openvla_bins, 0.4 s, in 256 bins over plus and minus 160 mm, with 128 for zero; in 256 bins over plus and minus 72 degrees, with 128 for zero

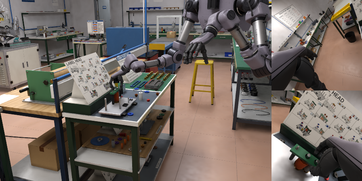R -132 -18 1730, -1 95 30, -95 -10 29, 38, tips 15 20 124, 23 73 125, 5 73 125, -11 40 66, -27 38 59. L 286 -136 1171, -1 100 10, 91 -3 42, 96, tips 15 12 123, 26 -105 124, 5 -106 125, -16 -106 122, -40 -102 103. Base. Camera 1424, -2 -95 -30

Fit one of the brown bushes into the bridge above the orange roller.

142 104 167 128 129 128 102 128 128 128 128 128 128 128 128 128 128 128 128 128 128 128 128 128 128 128 128 128 255 128 128 128 128 128 128 128 128 128 128 128 128 128 128 128 128 128 128
